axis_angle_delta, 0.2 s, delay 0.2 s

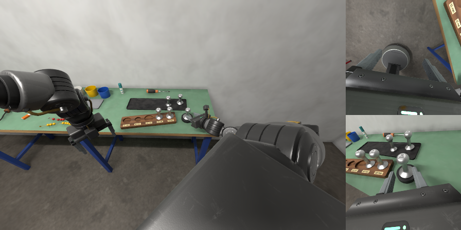R 436 -529 80, 87 -24 -43, -27 -96 0, 46. L 526 -34 209, 0 0 -100, 0 -100 0, 110. Camera 109 -56 661, 51 -48 -71, -69 -73 0

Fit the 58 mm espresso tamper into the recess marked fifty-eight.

right position: 0.3 -0.4 -0.3; rotation: 0.66 -0.46 0.60 0.1
left position: 0.0 0.0 0.0
